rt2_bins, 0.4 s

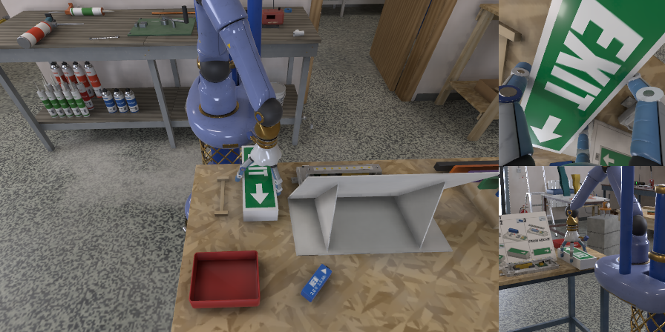R 416 143 34, 0 -1 -100, 4 100 -1, 130, tips 0 -86 144, 56 36 149, -56 37 148. Base. Camera 1011 53 691, -70 5 -71, 7 100 -1

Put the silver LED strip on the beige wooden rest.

0 128 128 141 128 128 128 0 128 125 126 139 133 124 117 132 125 128 128 128
